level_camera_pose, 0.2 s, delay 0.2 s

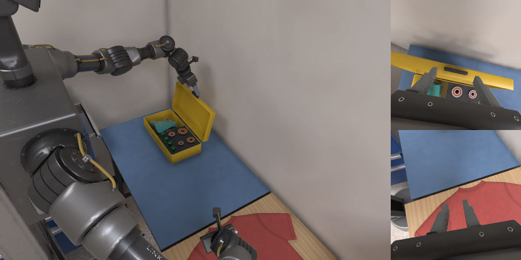R 90 917 518, -9 79 61, 92 -17 36, 30. L 11 787 1247, 35 91 21, 53 -1 -85, 80. Base. Camera 1072, 2 65 76, 100 -3 0
R523729380491579561592483536030 L503697562535591521553499415080 B500500500

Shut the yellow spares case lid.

L503697561535591521551500414080
